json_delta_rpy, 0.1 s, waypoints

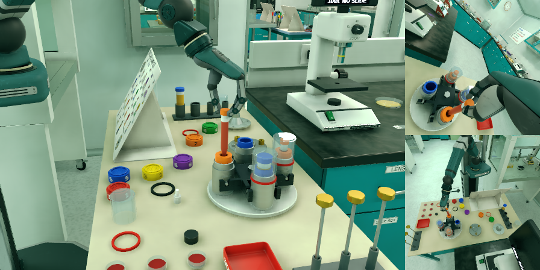R 477 -497 226, -2 -2 -100, 66 -76 0, 14, tips 15 30 124, 22 59 125, 4 60 125. Base. Camera 67 -1152 485, 43 81 -39, 88 -47 0

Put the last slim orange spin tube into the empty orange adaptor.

{"arm": {"position": {"x": 0.4, "y": -0.2, "z": -11.7}, "rotation": {"roll": 0.4, "pitch": -1.0, "yaw": -0.9}, "grip": 0.01, "thumb": {"thumb_x": 0.1, "thumb_y": 8.6, "thumb_z": -2.3}, "index": {"index_x": -0.5, "index_y": -4.8, "index_z": -1.6}, "middle": {"middle_x": 0.8, "middle_y": -4.0, "middle_z": -1.3}}, "base": {"forward": 0.1, "left": 0.0, "turn_left": 0.0}}
